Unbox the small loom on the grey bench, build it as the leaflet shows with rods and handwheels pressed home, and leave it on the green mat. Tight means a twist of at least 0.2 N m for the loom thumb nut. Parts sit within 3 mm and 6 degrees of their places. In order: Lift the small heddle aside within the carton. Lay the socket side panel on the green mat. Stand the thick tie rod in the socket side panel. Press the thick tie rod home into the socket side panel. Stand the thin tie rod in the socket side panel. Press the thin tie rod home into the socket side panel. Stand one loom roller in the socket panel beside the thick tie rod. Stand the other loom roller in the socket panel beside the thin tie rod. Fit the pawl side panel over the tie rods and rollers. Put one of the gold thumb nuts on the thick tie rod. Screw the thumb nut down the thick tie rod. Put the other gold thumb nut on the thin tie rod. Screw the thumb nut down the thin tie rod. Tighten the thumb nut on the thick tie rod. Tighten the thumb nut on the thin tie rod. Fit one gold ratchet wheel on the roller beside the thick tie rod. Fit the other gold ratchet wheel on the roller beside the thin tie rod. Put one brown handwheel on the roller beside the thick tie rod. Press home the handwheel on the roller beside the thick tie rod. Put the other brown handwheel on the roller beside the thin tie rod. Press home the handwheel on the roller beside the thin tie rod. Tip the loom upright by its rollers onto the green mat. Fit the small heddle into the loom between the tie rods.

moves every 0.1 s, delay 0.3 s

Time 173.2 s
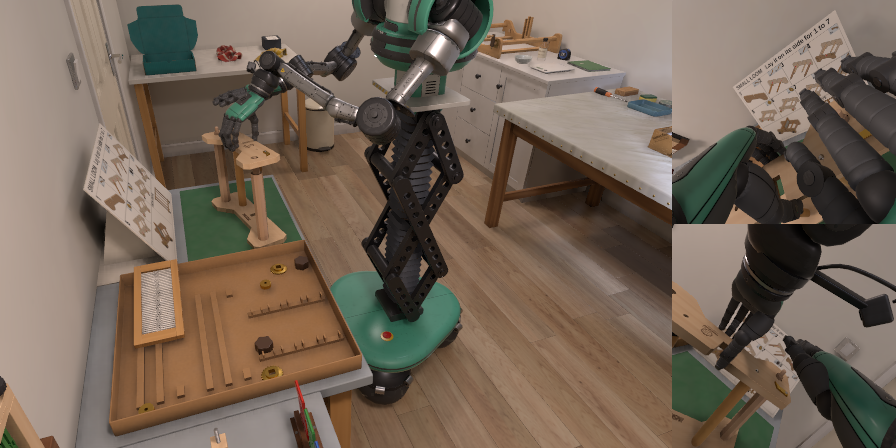C533 R434621581458588478423453457029t556604574i527643597m505653602r482645598l461621588e503605681 L434626551500600499583501555058t514489624i521417625m504416626r487416622l472421609e524599519

L499499503500498500500
hold
hold
hold
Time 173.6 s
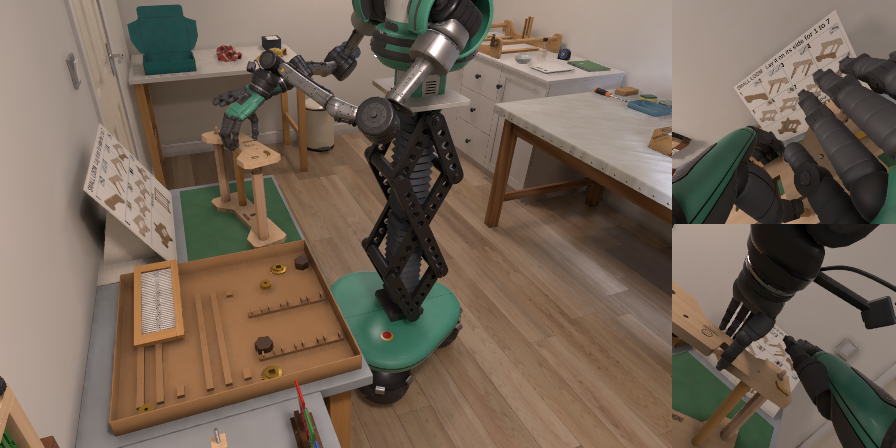C533 R434621581458588478423453457029t556604574i527643597m505653602r482645598l461621588e503605681 L434626552500600499583501556058t515489624i521417625m504416626r487416622l472421609e524599520

hold
L500499501
hold
L499499502
hold
L500500501500500501500
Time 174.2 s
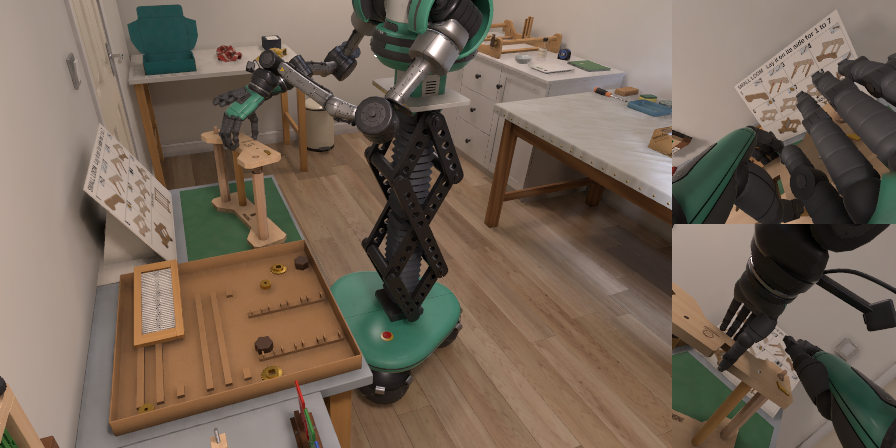C533 R434621581458588478423453457029t556604574i527643597m505653602r482645598l461621588e503605681 L433626552500600499582501557058t515489624i521417625m504416626r487416622l472421609e523599520

L500500501501500501500
L500501501502500501500
L500501500502500501500
L501501500502500502500
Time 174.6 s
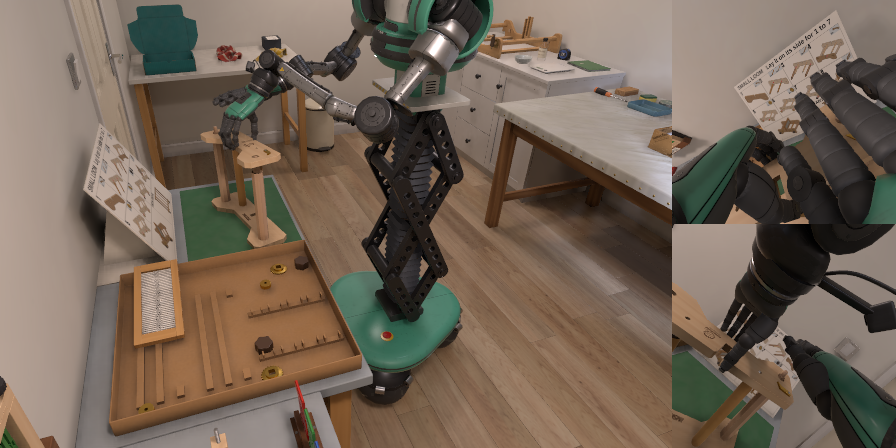C533 R434621581458588478423453457029t556604574i527643597m505653602r482645598l461621588e503605681 L433626552499600499582501557058t515489624i521417625m504416626r487416622l472421609e523599521

L501501500
L501502500502500502500
L501502499503500502500
L500499500500500500500
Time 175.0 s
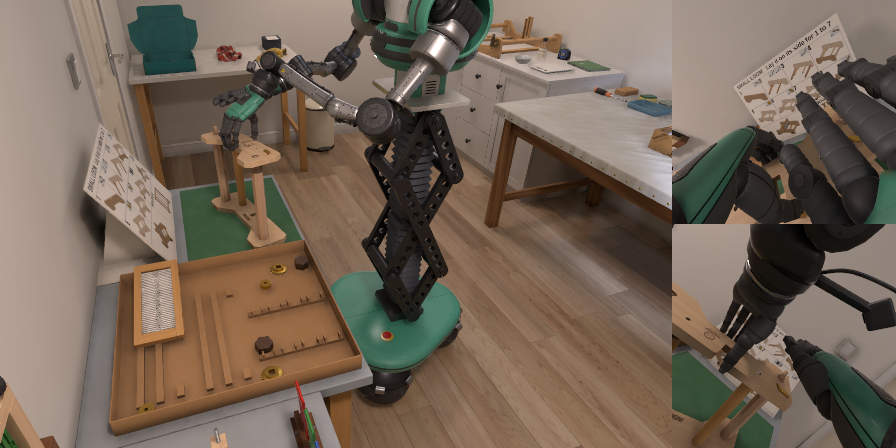C533 R434621581458588478423453457029t556604574i527643597m505653602r482645598l461621588e503605681 L433626552498600501582501557058t515489624i521417625m504416626r487416622l472421609e524600520

L500500500501500500500
L499500501
hold
L500500501501500500500
